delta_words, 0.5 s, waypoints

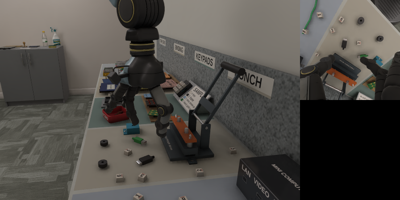R -14 254 550, 2 100 0, -69 2 72, 76, tips 0 -58 176, 30 125 157, 0 41 178, -30 124 157. Camera 351, 0 33 94, 100 1 0

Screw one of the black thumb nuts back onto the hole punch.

R left 42 up 1 near 22 ccw 13 close 32t500520500i500500500m500485500r500500500
